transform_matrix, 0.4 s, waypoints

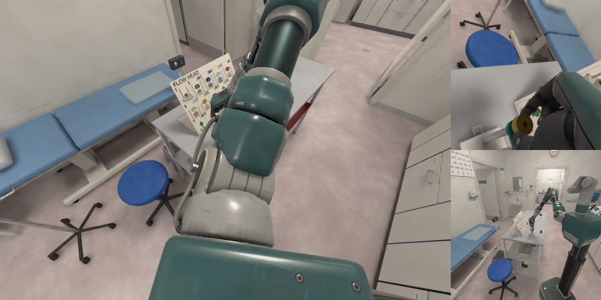R 146 -592 1025, 0 1 -100, 99 12 0, 8, tips 13 30 124, 15 64 125, 7 43 69, -9 40 61, -21 40 55. Base. Head -83 55. Camera 58 -77 1514, 7 -56 -82, -99 -12 0
matrix: -0.124 0.992 0.003 0.146 0.992 0.124 0.011 -0.592 0.010 0.004 -1.000 1.025; gripper: 0.008; thumb: 0.013 0.030 0.124; index: 0.015 0.064 0.125; middle: 0.007 0.043 0.069; ring: -0.009 0.040 0.061; little: -0.021 0.040 0.055
base: 0.000 0.000 0.000
head: -1.450 0.962

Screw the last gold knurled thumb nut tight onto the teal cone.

matrix: 0.096 0.995 0.007 0.146 0.995 -0.096 0.004 -0.594 0.005 0.006 -1.000 1.026; gripper: 0.000; thumb: 0.021 0.065 0.109; index: 0.021 0.031 0.110; middle: 0.007 0.043 0.064; ring: -0.010 0.041 0.057; little: -0.021 0.041 0.052
